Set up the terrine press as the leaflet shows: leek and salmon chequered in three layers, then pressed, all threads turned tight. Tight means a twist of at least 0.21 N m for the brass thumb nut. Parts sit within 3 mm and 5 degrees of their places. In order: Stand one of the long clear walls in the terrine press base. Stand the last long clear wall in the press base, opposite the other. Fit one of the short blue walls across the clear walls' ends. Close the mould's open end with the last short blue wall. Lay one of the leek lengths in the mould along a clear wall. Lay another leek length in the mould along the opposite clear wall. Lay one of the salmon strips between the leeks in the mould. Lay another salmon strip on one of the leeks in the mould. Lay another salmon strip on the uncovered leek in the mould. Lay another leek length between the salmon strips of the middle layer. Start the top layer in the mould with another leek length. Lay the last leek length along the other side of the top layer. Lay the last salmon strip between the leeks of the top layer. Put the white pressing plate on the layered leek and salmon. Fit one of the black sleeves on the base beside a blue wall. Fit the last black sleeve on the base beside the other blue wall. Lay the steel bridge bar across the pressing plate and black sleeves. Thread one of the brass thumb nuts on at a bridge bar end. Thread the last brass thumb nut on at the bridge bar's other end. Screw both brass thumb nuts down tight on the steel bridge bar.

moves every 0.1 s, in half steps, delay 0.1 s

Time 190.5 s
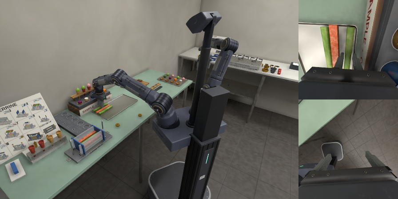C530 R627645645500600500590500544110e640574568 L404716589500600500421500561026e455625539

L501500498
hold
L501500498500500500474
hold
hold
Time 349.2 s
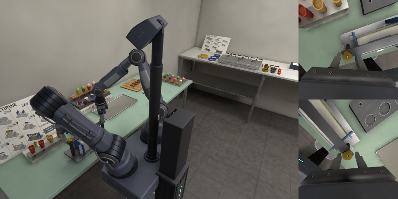C530 R426688504500600499445501583044e487581515 L392688454500600500573500569044e415584394

R503498499500392500500 L503498499500392500500
R503500499500392500500 L503498499500394500500
R502500501500394500500 L502498501500394500500
R502498501499394502500 L502498501500392500500
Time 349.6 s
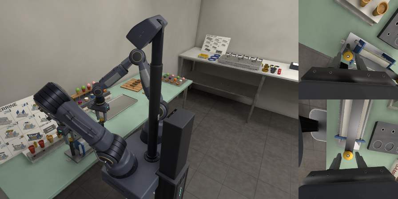C530 R427688504501600500404501526044e487583520 L392688454500600500511500599044e417583396

R503498499499390502500 L503498499501390498500
R504500499500392500500 L503498499501392498500
R503500499500392500500 L503500499498392499500e505496510
R502500501498392499500 L502500501498392499500
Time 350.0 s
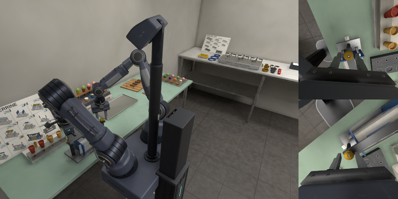C530 R427688504501600500421501439044e488587527 L392688454501600500427501568044e420581399

R502498501500390500500 L502498501500390500500
R502498501499396502500 L502498501500396500500
R503500499500424500500 L503500499500422500500
R500502500500454500500 L503500499499452502500
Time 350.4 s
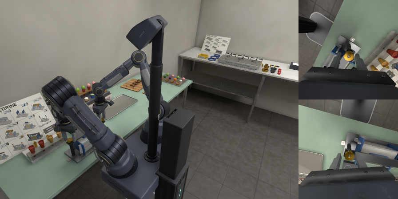C530 R427688505501600501483501402044e488590533 L392688454501600500400501500044e422579402

R501500498499478502500 L503500499499478502500
hold
R502498501500500500500
R502498501500500500460 L502498501500502500460
